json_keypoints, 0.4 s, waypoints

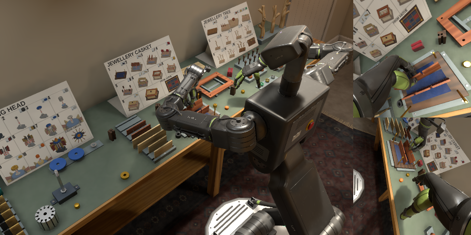R 372 -285 127, 1 0 -100, 65 76 1, 96, tips 15 -12 123, 21 106 124, 4 106 125, -13 107 122, -28 104 102. L 506 -4 79, -31 -1 -95, -95 -7 31, 3, tips 15 -37 124, 23 -55 125, 6 -55 125, -10 -41 63, -21 -39 57. Base. Camera -391 886 1125, 56 -50 -67, -67 -74 -1
{"right": {"points": [370.1, -285.3, 247.1, 333.9, -328.9, 126.5, 409.1, -240.5, 127.7], "thumb": [15.0, -12.1, 123.1], "index": [21.1, 105.7, 124.2], "middle": [4.0, 106.4, 125.3], "ring": [-12.5, 106.8, 121.6], "little": [-28.2, 104.4, 102.2]}, "left": {"points": [543.5, -2.9, 193.0, 495.3, -4.6, 82.5, 517.3, -3.1, 75.3], "thumb": [15.1, -36.8, 124.3], "index": [23.3, -54.9, 125.0], "middle": [6.4, -55.1, 125.1], "ring": [-9.6, -40.6, 63.4], "little": [-20.9, -39.1, 57.3]}, "base": [0.0, 0.0, 0.000]}

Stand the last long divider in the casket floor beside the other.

{"right": {"points": [370.0, -285.4, 247.0, 333.9, -329.1, 126.4, 409.0, -240.8, 127.7], "thumb": [14.9, -12.0, 123.1], "index": [21.1, 105.6, 124.3], "middle": [3.9, 106.3, 125.3], "ring": [-12.6, 106.7, 121.6], "little": [-28.2, 104.3, 102.2]}, "left": {"points": [544.8, -3.1, 189.5, 496.5, -4.8, 79.2, 515.9, -4.0, 72.5], "thumb": [15.0, -37.9, 123.5], "index": [23.9, -54.4, 124.5], "middle": [6.3, -54.1, 124.7], "ring": [-9.7, -40.9, 63.9], "little": [-20.6, -39.1, 57.2]}, "base": [0.0, 0.1, 0.000]}
